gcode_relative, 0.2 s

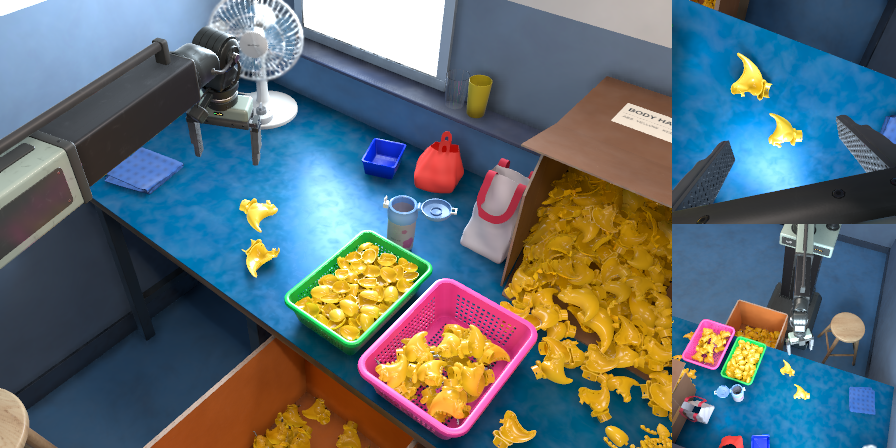R 818 214 301, 8 15 -99, -53 84 8, 110. Camera 165 -649 1065, 56 48 -67, 65 -76 -1

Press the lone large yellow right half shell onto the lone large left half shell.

G91 G1 X51.0 Y27.4 Z4.3 A1.8 B-3.5 C10.6 S110.0
